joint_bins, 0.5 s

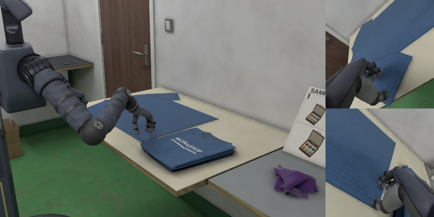R joints 21 52 -32 119 31 -74 43, 502 -269 843, 0 0 -100, 100 0 0, 38, tips 15 20 125, 21 73 125, 4 74 126, -12 74 122, -27 76 110. L joints 65 66 -99 141 20 -75 89, 385 208 845, 0 0 -100, -100 0 0, 38, tips 15 -21 124, 21 -73 125, 4 -74 125, -12 -74 122, -27 -76 109. Torso joints 679. Base. Camera -330 -1620 1489, 54 77 -32, 81 -58 -2

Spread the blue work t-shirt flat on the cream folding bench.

123 125 125 120 121 138 127 101 128 128 128 128 128 128 128 128 128 128 128 128 128 128 128 119 124 125 119 116 134 131 101 128 128 128 128 128 128 128 128 128 128 128 128 128 128 128 128 128 128 128
